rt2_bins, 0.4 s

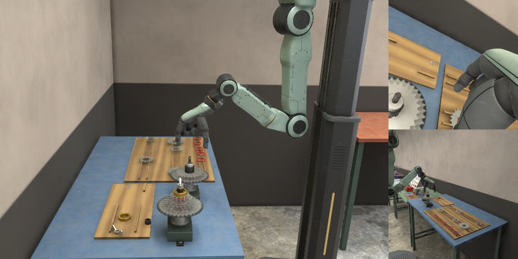R 434 109 200, 0 4 -100, 99 -12 -1, 59, tips 20 2 149, 20 108 150, 8 53 90, -13 49 80. Base. Camera 297 1452 678, 9 -95 -30, -99 -10 2

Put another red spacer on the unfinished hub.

0 141 80 116 136 128 140 161 127 136 126 129 119 116 128 128 128 128 128 128 128 128 128
